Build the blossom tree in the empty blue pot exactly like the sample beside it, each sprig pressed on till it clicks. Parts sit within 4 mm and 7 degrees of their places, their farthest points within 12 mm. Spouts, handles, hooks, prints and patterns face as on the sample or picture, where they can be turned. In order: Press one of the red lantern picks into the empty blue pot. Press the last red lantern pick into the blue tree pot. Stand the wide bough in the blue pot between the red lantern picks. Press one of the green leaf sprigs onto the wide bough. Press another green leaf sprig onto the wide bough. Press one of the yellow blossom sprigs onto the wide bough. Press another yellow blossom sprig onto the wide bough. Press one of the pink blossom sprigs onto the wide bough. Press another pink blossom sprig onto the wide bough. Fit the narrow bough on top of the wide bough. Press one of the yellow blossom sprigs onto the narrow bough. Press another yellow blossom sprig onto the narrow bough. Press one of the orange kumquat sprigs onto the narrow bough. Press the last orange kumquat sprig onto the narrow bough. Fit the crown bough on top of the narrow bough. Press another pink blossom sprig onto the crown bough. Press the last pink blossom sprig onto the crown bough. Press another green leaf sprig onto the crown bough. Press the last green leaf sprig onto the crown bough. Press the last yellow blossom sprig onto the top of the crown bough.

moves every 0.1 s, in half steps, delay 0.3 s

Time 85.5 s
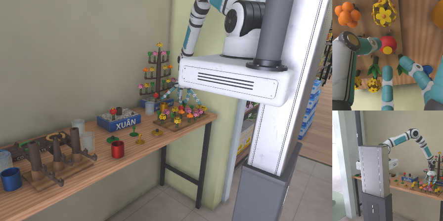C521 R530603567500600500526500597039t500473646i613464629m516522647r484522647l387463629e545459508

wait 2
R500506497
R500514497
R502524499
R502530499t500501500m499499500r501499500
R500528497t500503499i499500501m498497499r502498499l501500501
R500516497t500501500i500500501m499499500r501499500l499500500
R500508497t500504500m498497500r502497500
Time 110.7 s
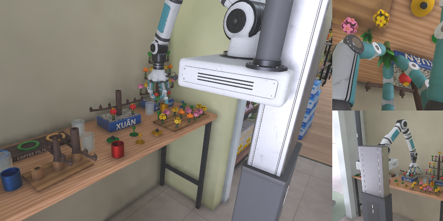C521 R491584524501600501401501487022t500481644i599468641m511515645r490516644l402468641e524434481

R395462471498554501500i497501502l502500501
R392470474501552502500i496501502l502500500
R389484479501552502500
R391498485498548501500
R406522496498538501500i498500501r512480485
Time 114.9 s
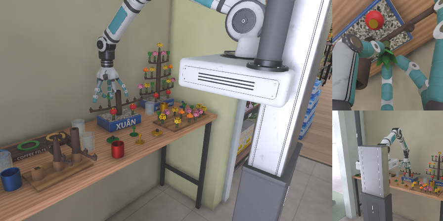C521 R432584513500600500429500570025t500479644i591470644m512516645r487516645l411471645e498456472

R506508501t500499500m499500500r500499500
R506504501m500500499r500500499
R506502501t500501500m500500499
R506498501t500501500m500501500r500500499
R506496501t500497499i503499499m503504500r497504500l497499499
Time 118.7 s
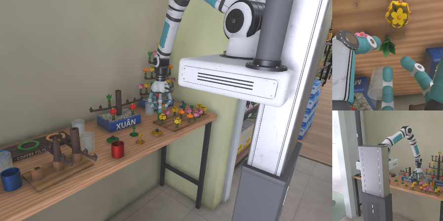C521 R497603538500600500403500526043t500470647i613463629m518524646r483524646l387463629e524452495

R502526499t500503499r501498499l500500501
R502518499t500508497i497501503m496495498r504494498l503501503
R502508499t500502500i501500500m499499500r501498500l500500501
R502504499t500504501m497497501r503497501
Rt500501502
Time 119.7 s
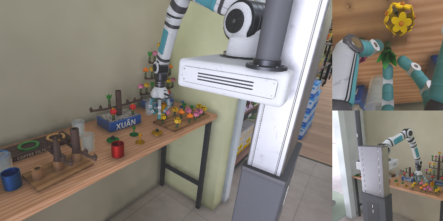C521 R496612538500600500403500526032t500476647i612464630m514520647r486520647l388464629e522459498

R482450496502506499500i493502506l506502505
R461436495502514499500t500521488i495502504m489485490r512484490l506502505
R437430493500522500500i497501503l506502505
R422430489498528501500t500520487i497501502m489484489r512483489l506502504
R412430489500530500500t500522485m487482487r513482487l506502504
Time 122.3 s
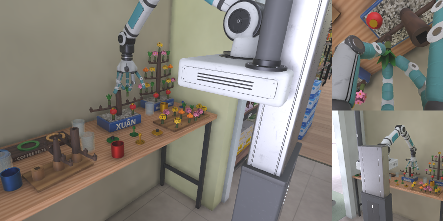C521 R453578533500600500429500571023t500481645i595470643m511516645r489516645l411471645e510448481

R500508500
R502508499
R503508500
R503508500
R503508500
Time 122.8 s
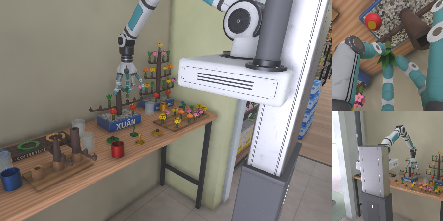C521 R452580533500600500429500571023t500481645i595470643m511516645r489516645l411471645e509450481

R502508499
R503508500
R503510500t500521487m488484488r512483488
R503508500t500518489m489486490r511485490
R503510500t500520488m488485489r512484489
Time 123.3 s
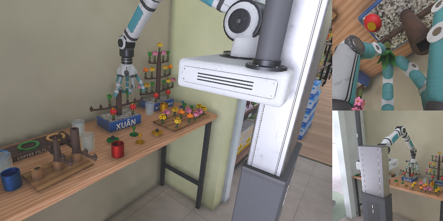C521 R452583533500600500429500571023t500481645i595470643m511516645r489516645l411471645e508451482

R503514500t500523485m486482487r514481486
R503518498t500526482m485480484r516479484
R503520498t500528481m484479483r517478483
Rt500529480r516478483
Rt500529480m484478483
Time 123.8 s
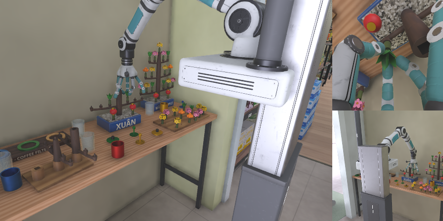C521 R453584534500600500429500571025t500480645i595470643m512517645r488517645l411471645e508453483

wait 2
R503512498t500516492i503499498m491488493r509488493
R503508498t500501500i501500500m500499500r500499500
R502504496t500499500m501500500r500499500
R502502496r500500499
R503500498m500500499r500500499
R503496498t500500499m501501499r500501499l498499499
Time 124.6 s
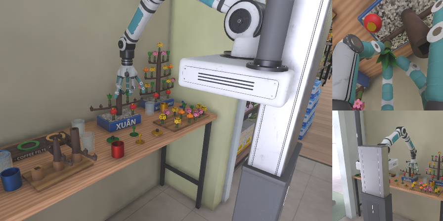C521 R453584534500600500429500570028t500478646i594470644m513518646r487518646l411471645e508453483

R503494498t500496500i504498497m503505500r498504500l494498497
R502492499t500494500i510496493m504506500r497505500l487496492
R502478499t500494501i512496491m504505501r497505501l485495491
R504464499t500497501i512496491m502502501r498503501l485495490
R515450496i508497493l488496491
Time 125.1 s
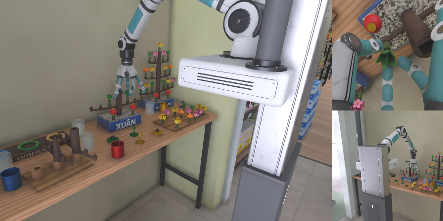C521 R453584533500600500429500571034t500475646i596469643m514520645r485520646l409471645e508452482

R531446491i507498494l492497493
R562464483500502500500i504499497
R594492474500504500500i504499496
R610516470500506500500
R613532470500506500500
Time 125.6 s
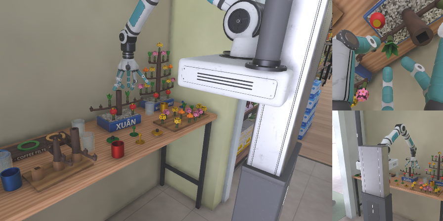C521 R455574532500600500429500570044t500470647i609465633m518524646r482525646l390464632e512444480

R613542470
R613548470499504498500
R610552470499506498500
R605554470500506500500
R604556472502504499500
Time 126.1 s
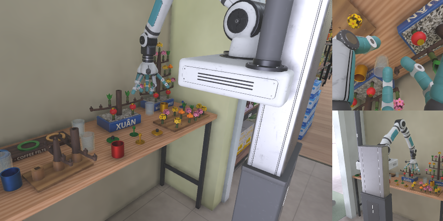C521 R483579525500600500432499573044t500470647i613464629m518524646r482525646l388463629e523434479

R600558472502504499500
R586556475500504500500
R567548479
R545536486
R525526494
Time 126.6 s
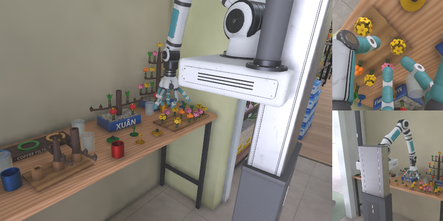C521 R511594517500600500435500576044t500470647i613464629m518524646r482525646l388463629e530436487

R510514497
R503504498500502500500
hold
hold
R502506499
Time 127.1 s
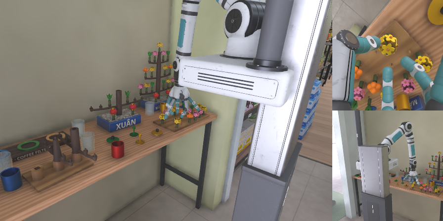C521 R522604514500600500436500577044t500470647i613464629m518524646r482525646l388463629e533442493

R502516499
R500526500
R500530500t500502500m499499500r501499500
R502526499t500502499
R502516499t500508497i497501503m496494498r504494498l503501502
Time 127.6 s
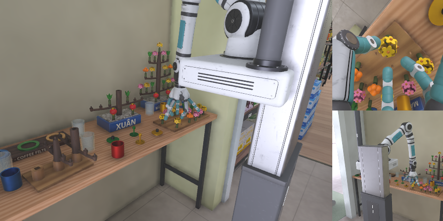C521 R522605514500600500437500578044t500470647i613464629m518524646r482525646l388463629e532443494

R502508499t500503500i500499500m499498500r501498500l499500500
Rt500504501i500499500m497496500r503496500
R502502499i501500499
Rt500504501m498497501r502497501
Rt500505500m499499500r503496500
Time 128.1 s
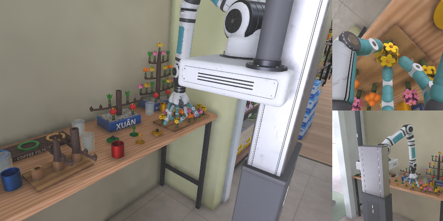C521 R522611514500600500437500578035t500476645i612464630m515521646r485521646l389464631e531449497

R502494499t500506497m497496498r503496498l501500501
R502480499t500518489i495501504m490486491r510487491l505502505
R496464498t500524484i494502505m486481487r513482487l506502505
R474446492500498500500t500518490i494502505m489486491r510486491l506502505
R445434487t500518489i494502505m489485490r510485490l506502505
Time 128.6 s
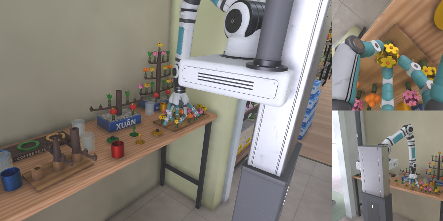C521 R522612514500600500437500578031t500478647i613464629m514519647r486519647l387463629e531449497

R417432483500496500500t500518489i494502505m489485490r511485490l506502505
R399436479t500519488i494502504m489484489r511485489l506502505
R388442477500496500500t500522486i494502504m488482488r513483488l506502504
R385448477500496500500t500525483i494502504m486481485r514481486
R383454478500496500500t500526482i493502504m485480484r515481485l503501502
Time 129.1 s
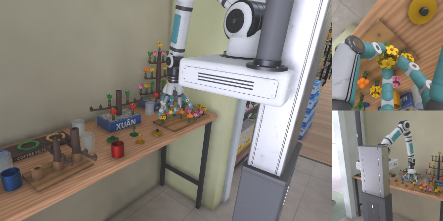C521 R511597512500600500436500577024t500481645i604466636m512517645r488517645l395466636e528437486

R383456481498496501500i493502504l504501503
R381460482498496501500t500525482i493502504m486480485l505501503
R380464483498496501500t500524483i494502503l502501501
R379468486498496501500l498500499
R378472487500496503500l500500499
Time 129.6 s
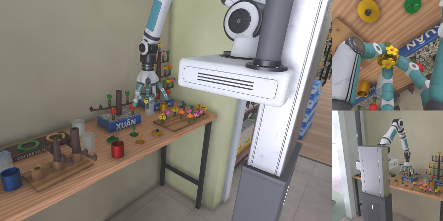C521 R482585507501600501433500574022t500482644i596469642m511516645r489516644l401468641e517433472

R377478490501496502500
R381484495500496500500l501500500
R395496504498496501500l504501502
R414506510l505502502
R444512512
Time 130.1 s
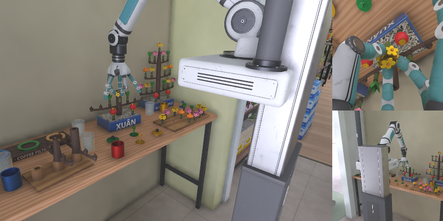C521 R445576502501600501430500572022t500483644i589471645m511516645r489516644l405469643e505439465

R468512511
R489508508
R500500503
hold
Rt500525482m484480483l501500501
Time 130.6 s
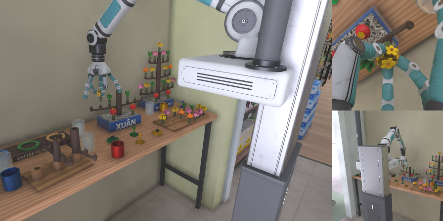C521 R425577504501600500429501571022t500482644i589471645m511516645r489516644l410471645e496452466

R503500500
R503502500
R503506500
R504508499
R504508499r516479484
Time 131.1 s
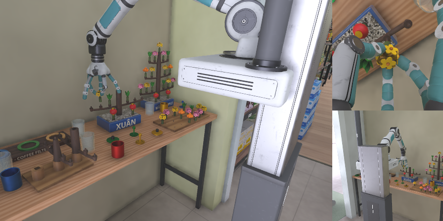C521 R424578504500600500429500571025t500481645i589471645m512517645r488517645l411471645e496453466

R503508500
R503508500
R503508500
R503508500
R503508500
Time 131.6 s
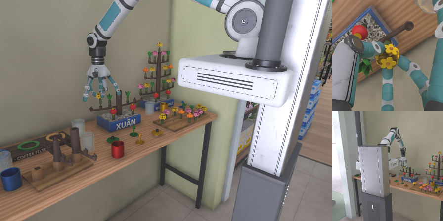C521 R424580504500600500429500571026t500480645i589471645m513518645r487518645l411471645e495454467

R503508500
R503506500
R503506500r517479483
R502508499
R502510499
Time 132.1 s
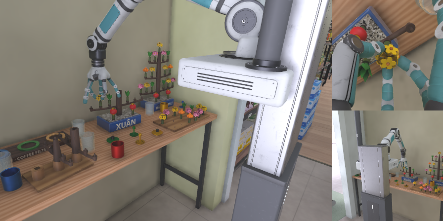C521 R424583504500600500429500571027t500479645i589471645m513518645r487518645l411471645e494456467

R503512500
R503514500
R503518500
R504520499
Rt500529480m484478484r516479484
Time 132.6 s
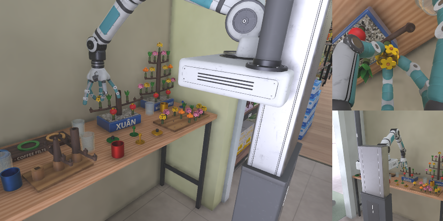C521 R424584504500600500429500571027t500479645i589471645m513518645r487518645l411471645e494457467

hold
hold
R506512501t500516491m491488493r508489493
R506506501t500499500m500499500r500499500
R507504500m501500500r500501500
R507500500m500501500
